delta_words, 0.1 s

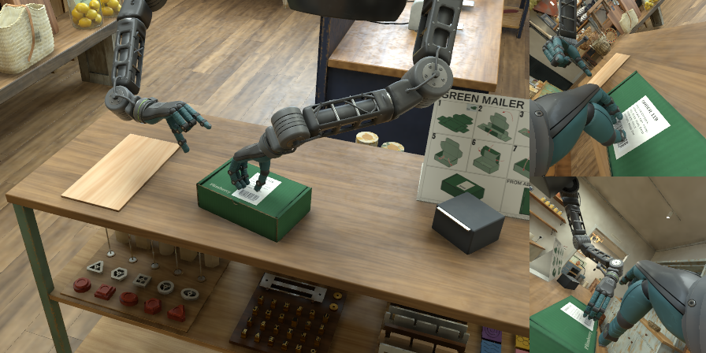R -163 743 1252, 67 62 -40, 55 -78 -30, 70, tips 15 -12 123, 15 101 125, 6 44 74, -10 40 66. L -24 837 1183, -4 100 -5, 83 1 -56, 20, tips 13 -30 124, 21 -65 126, 4 -64 125, -12 -65 122. Base. Camera 1776, 1 57 82, 100 -1 0

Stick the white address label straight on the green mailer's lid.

R right 0 close 1t500500500i500504499m500500500r500500500 L left 3 down 9 near 4 tipaway 0 open 1t502500500i500501500m500500500r500501500 B500500500
